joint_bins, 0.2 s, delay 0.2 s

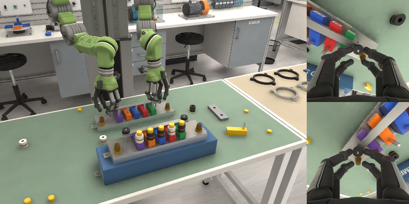R joints -26 -17 67 50 32 -118 12, 479 -37 80, 12 -9 -99, 60 80 0, 24, tips 19 -19 146, 18 20 147, -18 18 147, -18 -18 147. L joints -5 -35 68 71 35 -120 -6, 438 196 82, 11 10 -99, -64 77 1, 23, tips 18 20 146, 18 -19 146, -18 -18 147, -18 18 147. Torso joints 768. Base. Camera 1433 -18 680, -84 16 -52, 19 98 0

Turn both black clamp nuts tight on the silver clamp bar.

128 128 128 128 128 128 128 51 128 128 128 128 128 128 128 126 128 128 130 128 128 128 128 128 128 128 128 51 128 128 128 128 128 128 128 130 128 128 126 128 128 128 128 128
